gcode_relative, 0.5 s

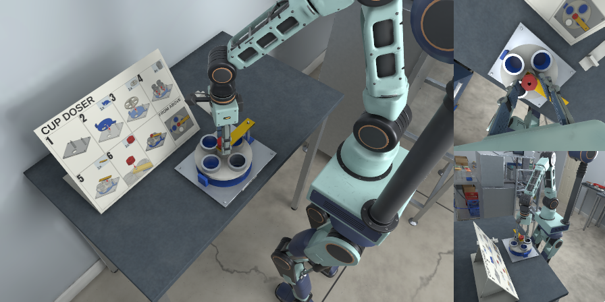R 374 192 128, 1 0 -100, 79 -61 1, 50. Base. Camera -51 682 959, 38 -45 -81, -77 -64 0

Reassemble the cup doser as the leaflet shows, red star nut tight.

G91 G1 X-0.4 Y0.4 Z-0.3 A-0.2 B0.6 C56.6 S49.9
